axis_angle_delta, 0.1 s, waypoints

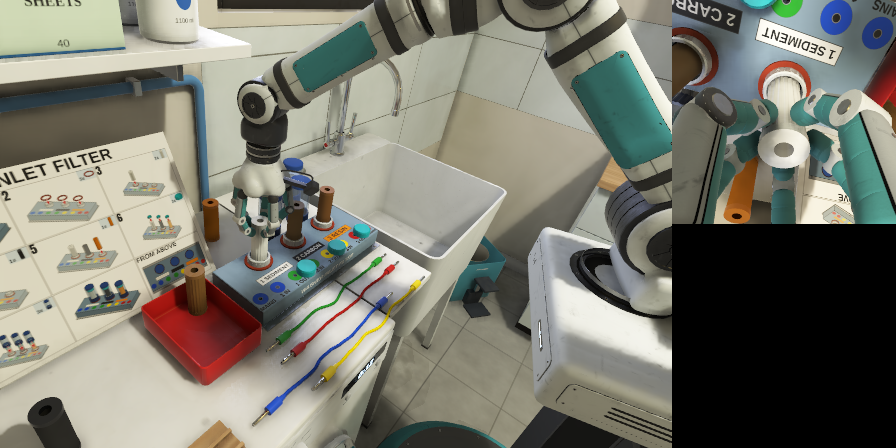R 662 18 136, 0 0 -100, 80 60 0, 28, tips 0 -21 146, 20 -6 146, 13 18 146, -14 18 146, -21 -7 146. Base. Camera 350 576 599, 23 -79 -57, -92 -36 14

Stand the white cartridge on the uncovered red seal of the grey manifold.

position: 0.0 0.0 -0.6; rotation: 0.29 0.23 0.93 0.8; gripper: 1.4; thumb: 0.0 2.2 -1.3; index: -2.6 0.8 -1.7; middle: -1.9 -2.4 -2.0; ring: 1.9 -2.4 -2.0; little: 2.8 0.7 -1.8
base: 0.1 0.1 0.0
